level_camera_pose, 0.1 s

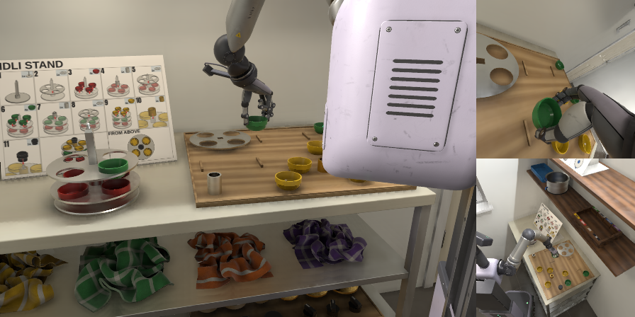R 46 261 977, 0 100 0, 76 0 65, 54, tips 13 6 105, 20 73 105, 5 73 105, -8 35 51. Base. Camera 384, 0 35 94, 100 0 0
R511565494500600500576500565054t500500500i500500500m500500500r500500500 B500500500

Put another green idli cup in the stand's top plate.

R492560485500600500542500591039t500505500i500498500m500498500
